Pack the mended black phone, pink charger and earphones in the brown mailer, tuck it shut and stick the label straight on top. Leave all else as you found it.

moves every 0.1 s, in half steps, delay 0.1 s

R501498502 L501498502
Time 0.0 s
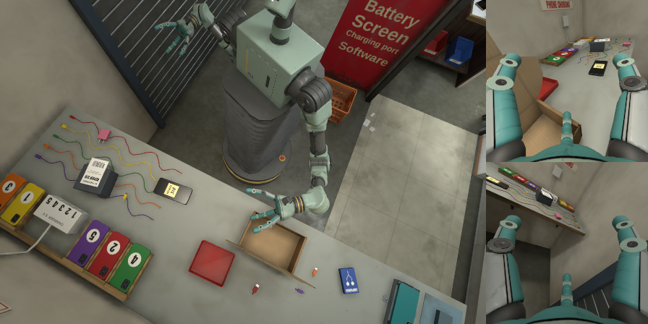C572 R417710467438507422421499562142t500418647i571541647m429541647e502749490 L515708271402507484482464592142t500582647i571459647m429459647e597745332

L499496503
L493494505501502502500
L482490508503506503500
L469486514507510506500
L452480519512514508500
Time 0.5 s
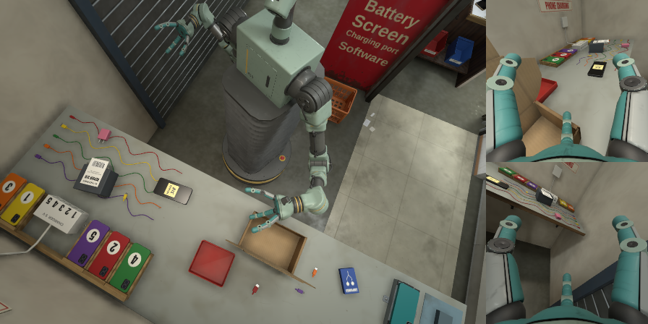C572 R417710467438508422421499562142t500418647i571541647m429541647e502749490 L513707272401506485484463592142t500582647i571459647m429459647e596745332

L435474526516520511500
L421466535518524512500
L408458545521530513500
L397450554523534512500e432490454
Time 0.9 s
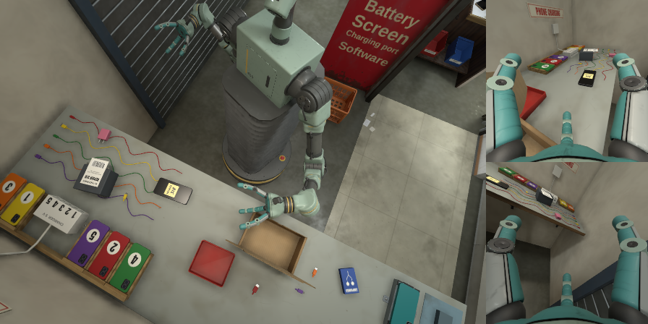C572 R417710467438508422421499562142t500418647i571541647m429541647e502749490 L503703276400502496496455589142t500582647i571459647m429459647e590745328

L388442564525538511500e425484448
L382436576526544510500e416476443
L379428588527548506500e408470440
L378424600525552502500e402460436
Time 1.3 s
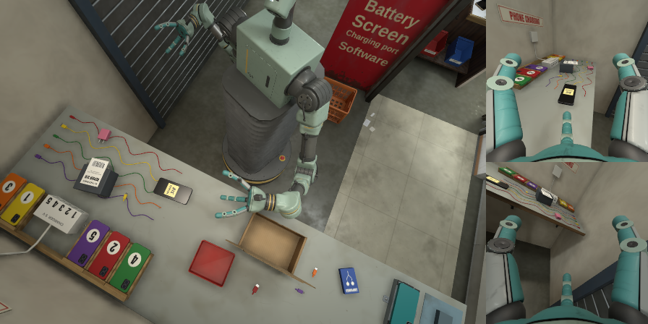C572 R417710467438508422421499562142t500418647i571541647m429541647e502749490 L485695287402495517517444581142t500582647i571459647m429459647e578743320

L381420611525554498500e398452436
L386418622523556492500e395442435
L394420632521556484500e395430435
L403422637517556479500e396420437
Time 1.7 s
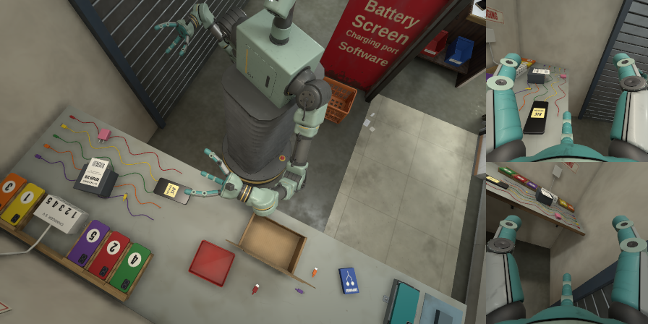C572 R417710467438508422421499562142t500418647i571541647m429541647e502749490 L466682305411492544537433564142t500582647i571459647m429459647e563736310

L413430641514554472500e397408440
L425438642509552466500e401400443
L435450640504548459500e407390447
L446460635500542454500e414384453
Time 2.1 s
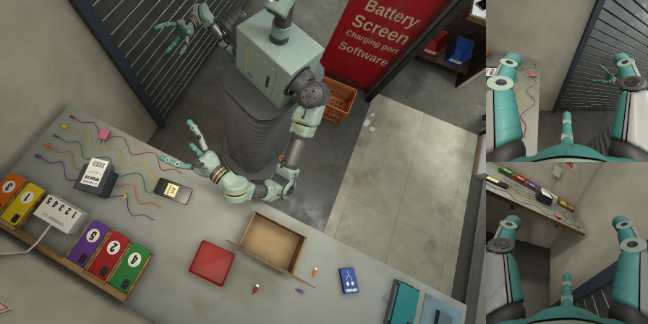C572 R417710467438508422421499562142t500418647i571541647m429541647e502749490 L453672328427500568543423547142t500582647i571459647m429459647e546723300

L457472626496536451500e421378458
L466482616493530449500e428376466
L473494602487522447500e437372471
L479502586485516446500e445372478
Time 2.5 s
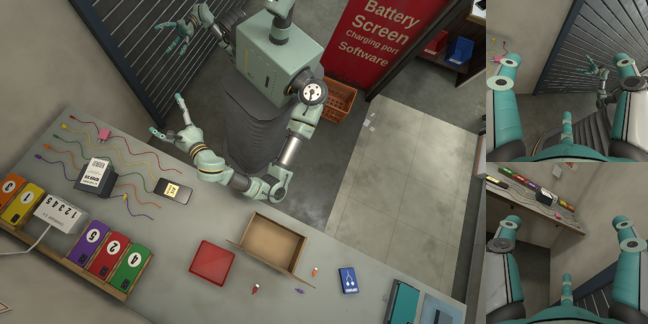C572 R417710468438507422421499562142t500418647i571541647m429541647e502749490 L446668348445519581530414541142t500582647i571459647m429459647e533704294

L484510568483510446500e453372483
L487514554482504449500e464376487
L491518539481498452500e469384494
L492518526480492454500e477388497
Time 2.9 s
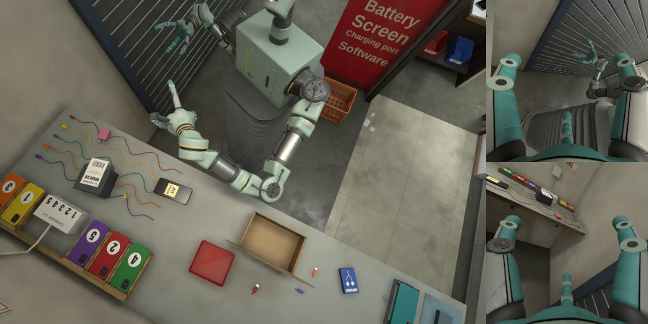C572 R417710468438507422421499562142t500418647i571541647m429541647e502749490 L443671359458541581507412548142t500582647i571459647m429459647e525685290

L495518513480488459500e481400502
Re499500498 L497518503481486462500e486406504
L499514498483486466500e490414507
L499512492483486472500e494422507
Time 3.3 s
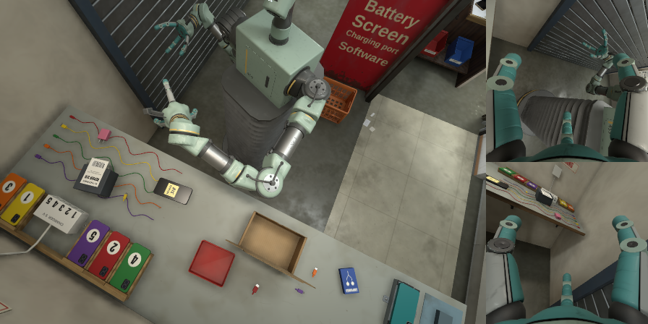C572 R417710468438507422421499562142t500418647i571541647m429541647e502750490 L442674361464556575487418555142t500582647i571459647m429459647e522668290

L500510489486486478500e498438505
L501506488487488481500e499446507
L501504488492490486500e498462505
L502502490493492490500e500474504
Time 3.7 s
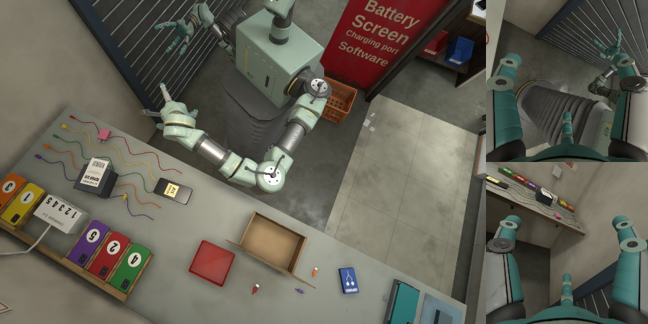C572 R417710468438507422421499562142t500418647i571541647m429541647e503749490 L441677359468567567470426560142t500582647i571459647m429459647e521657291

Le499484503
hold
hold
hold
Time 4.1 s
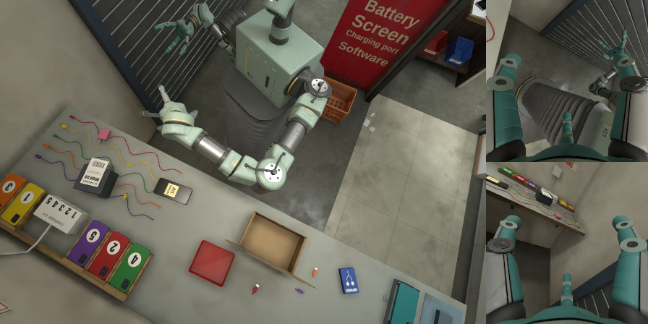C572 R417710468438507422421499562142t500418647i571541647m429541647e503749490 L441677358469570564466429561142t500582647i571459647m429459647e521654292

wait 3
L507496501
hold
hold
L504496500
hold
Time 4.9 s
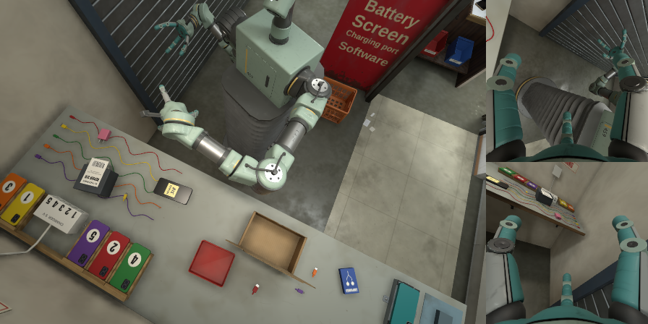C572 R417710468438507422421499562142t500418647i571541647m429541647e503749490 L442677359469570564466429561142t500582647i571459647m429459647e522653291

hold
B503499503
B512494514
B526488530
B539484543
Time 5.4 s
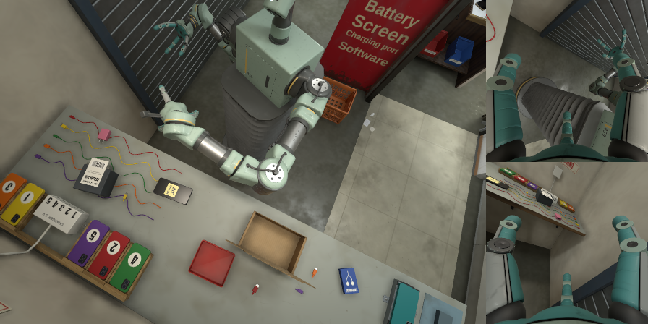C572 R416710466440507421420499561142t500418647i571541647m429541647e500749489 L442677357467570564465429561142t500582647i571459647m429459647e522653291

B546481550
B547480551
B542483546
B530488534
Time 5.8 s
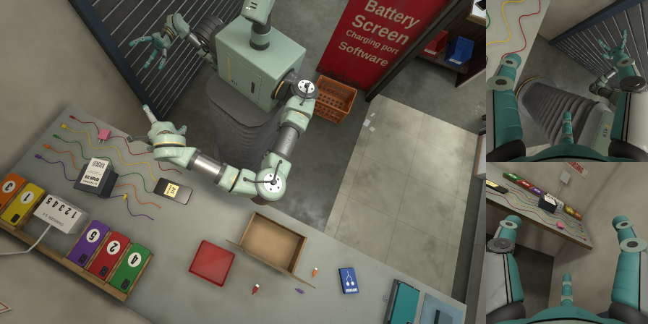C572 R394710445449508414414499551142t500418647i571541647m429541647e472749476 L433677340460570559458429556142t500582647i571459647m429459647e521654283

B515494518
hold
hold
hold
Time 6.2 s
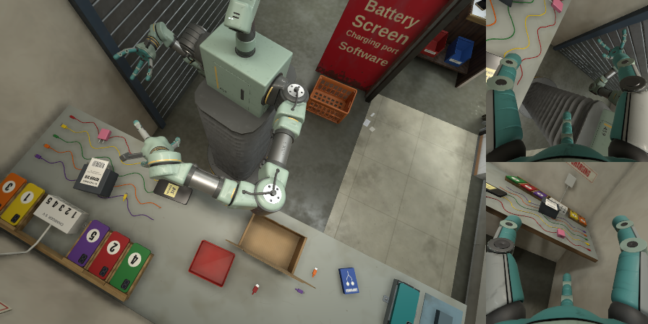C572 R381710428457508410410499543142t500418647i571541647m429541647e461749469 L429677327456570556454428552142t500582647i571459647m429459647e522653279

hold
hold
hold
hold
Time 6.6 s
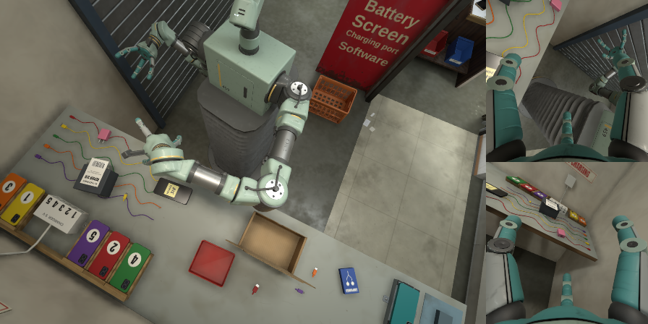C572 R382710429457508410410499543142t500418647i571541647m429541647e460749469 L429677328456570556454429552142t500582647i571459647m429459647e521653279

hold
hold
hold
hold
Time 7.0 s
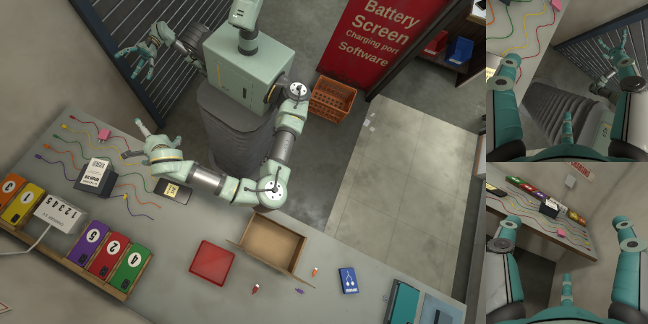C572 R382710429457507410410499543142t500418647i571541647m429541647e460749469 L429677328456570556454429553142t500582647i571459647m429459647e521653279

hold
hold
L505508496497500497500t500494500i495503500m505503500
L503522488490500493500t500488500i489506500m511506500
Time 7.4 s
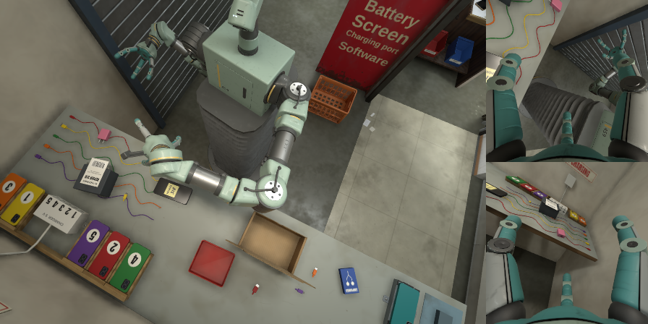C572 R382710429457508410410499543142t500418647i571541647m429541647e460749469 L429677327456570556454429552142t500582647i571459647m429459647e521653279

L504544474481500487500t500493501i497502501m503502501
L503566462472500477500t500490502i486508503m514508503
L502594449460500469500t500500499i497502499m503502499
L501616438453500462500t500501499i500500499m500500499
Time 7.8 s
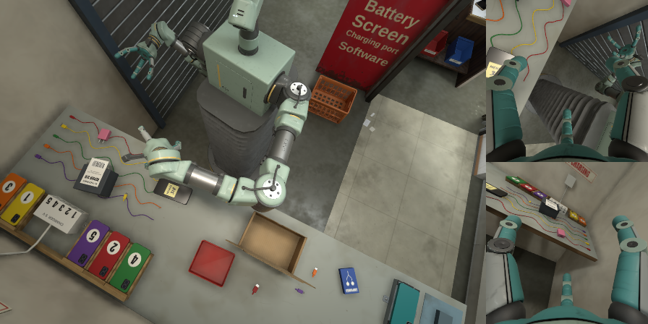C572 R382710429457507410410499543142t500418647i571541647m429541647e460749469 L429683324460577550450436558128t500571648i562464648m438464648e520652280

L502634429447500458500t500501499i503498498m497498498
L504644424443500455500t500493501i491505501m509505501
L504646429447500458500t500498499i500500499m500500499
L504644435451500463500t500501499i502499499m498499499
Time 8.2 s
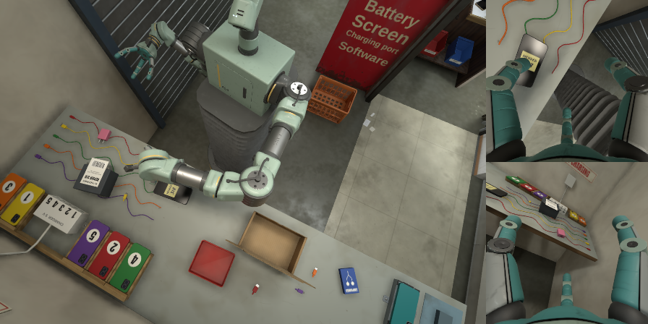C572 R382710429457507410410499543142t500418647i571541647m429541647e460749469 L429704313479594528439465571120t500569647i558466647m442466647e511648284

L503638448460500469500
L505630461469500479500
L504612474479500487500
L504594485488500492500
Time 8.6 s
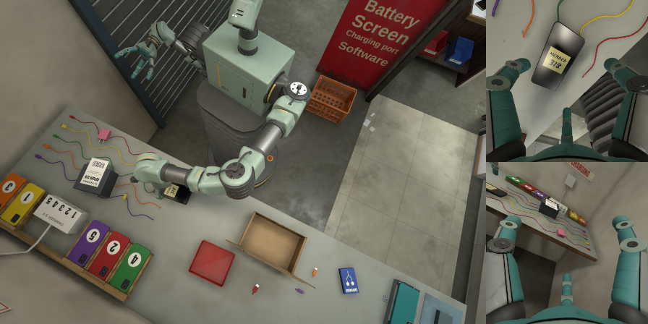C572 R382710429457508410410499543142t500418647i571541647m429541647e460749469 L430726304497600505435494576122t500570646i560466647m440465647e500652290

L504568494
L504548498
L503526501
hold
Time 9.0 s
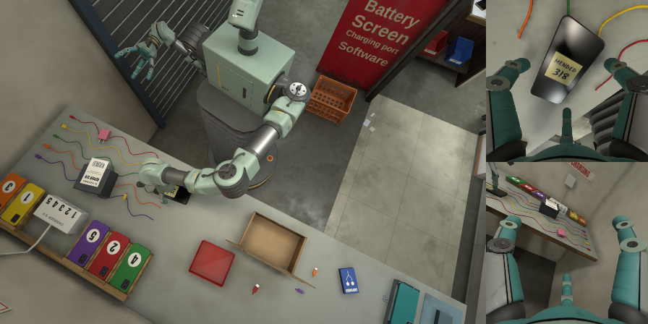C572 R382710429457508410410499543142t500418647i571541647m429541647e460749469 L430740301500600500435500576123t500570646i560465647m440465647e496659291

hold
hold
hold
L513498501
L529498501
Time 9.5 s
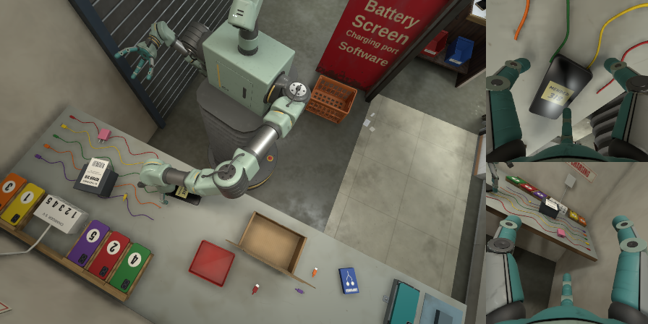C572 R382710429457507410410499543142t500418647i571541647m429541647e461749469 L430741301500600500435500576123t500570646i560465647m440465647e496660291

L551498497
L566496497
L566496495501498502500
L556496497
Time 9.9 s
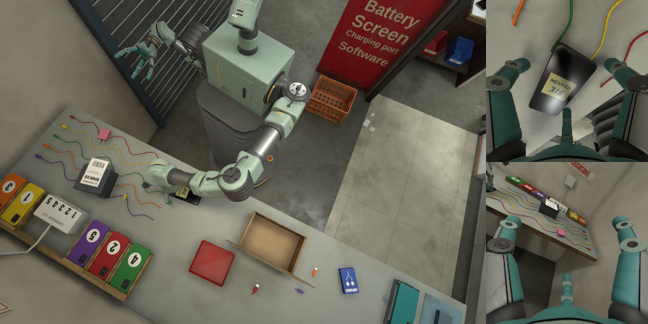C572 R382710429457507410410499543142t500418647i571541647m429541647e460749469 L436741301500600500435500576123t500570646i560465647m440465647e501659288

L537498499
hold
hold
hold
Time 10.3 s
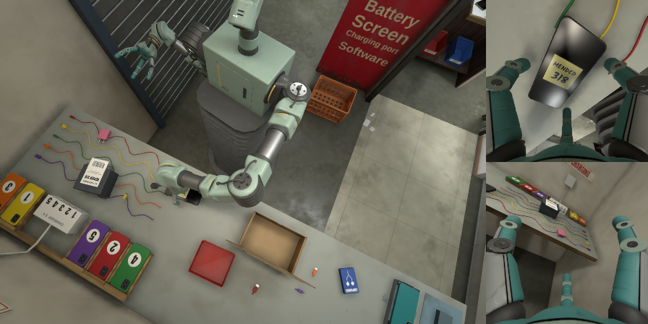C572 R382710429457507410410499543142t500418647i571541647m429541647e460749469 L443741301499600500434499575123t500570646i560465647m440465647e507659284

hold
hold
L503500501
L503504501
L503508503
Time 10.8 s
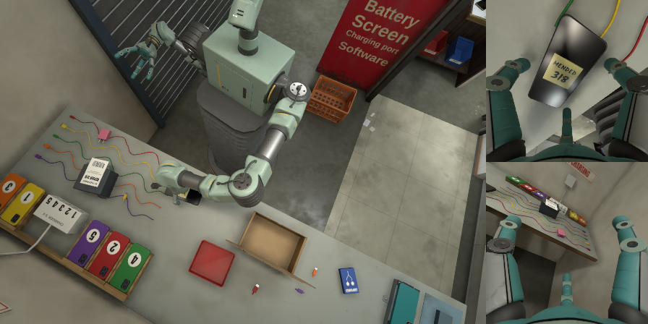C572 R382710429457507410410499543142t500418647i571541647m429541647e460749469 L443741301500600500434499575123t500570646i560465647m440465647e507659284

L505512502
L505512502
L505514502
L503514503
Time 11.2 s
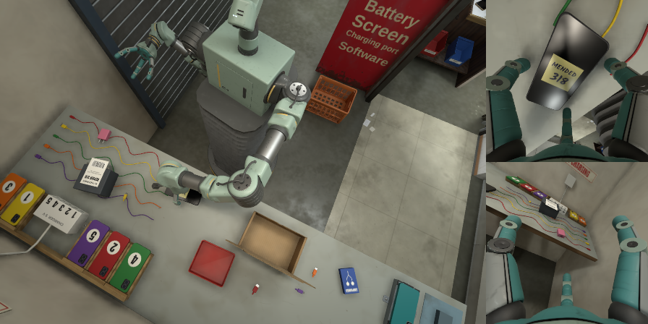C572 R382710429457507410410499543142t500418647i571541647m429541647e460749469 L443744301500600500434500576123t500570646i560465647m440465647e507660284

L503514503
L503514501
L503514501
L503514501
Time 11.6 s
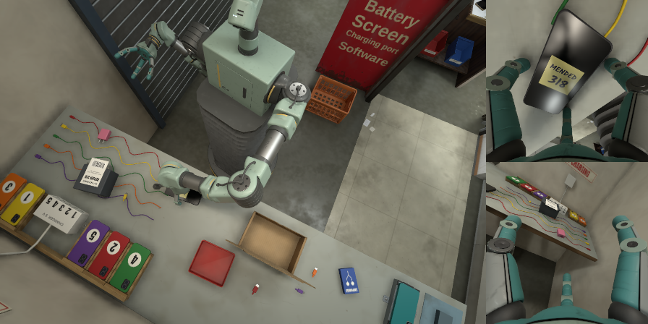C572 R382710429457507410410499543142t500418647i571541647m429541647e460749469 L443746301500600500434500576123t500570646i560465647m440465647e507662284

L503498501
hold
hold
hold
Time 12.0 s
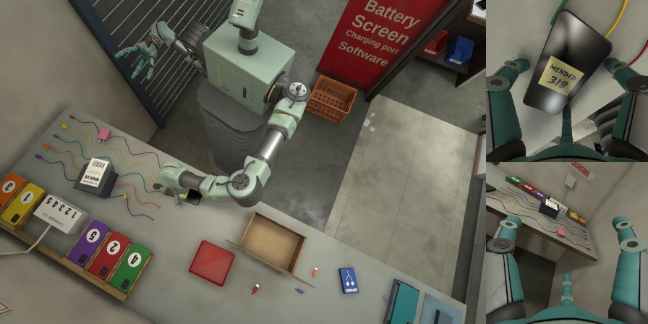C572 R382710429457507410410499543142t500418647i571541647m429541647e460749469 L443746301500600500434500576123t500570646i560465646m440465646e506662285

hold
Li501500501m500500501
Lt500493500i495503500m505503500
Lt500487500i490506500m511506500
Li490506500
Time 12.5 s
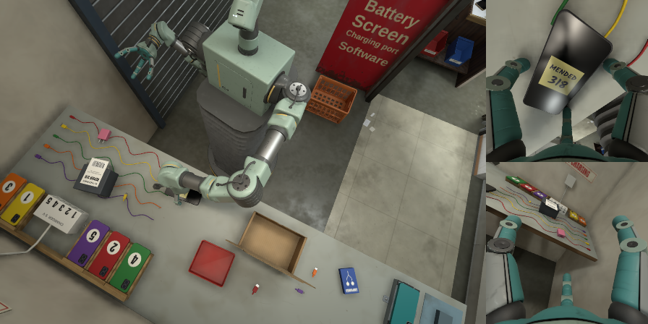C572 R382710429457507410410499543142t500418647i571541647m429541647e460749469 L443746301500600500434500576122t500568646i560465647m440465647e507662284

Lt500493500i489506500m511506500
Lt500506501i498501501m502501501
Lt500502501i491505501m507504501
Lt500495501i485509500m514508500
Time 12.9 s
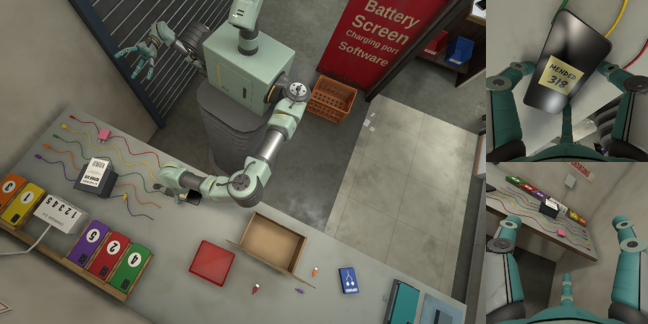C572 R382710429457507410410499543142t500418647i571541647m429541647e460749469 L443746301500600500434500576105t500562647i553470647m449470646e507662284

Lt500489500i481511499m518510499
hold
hold
hold
hold
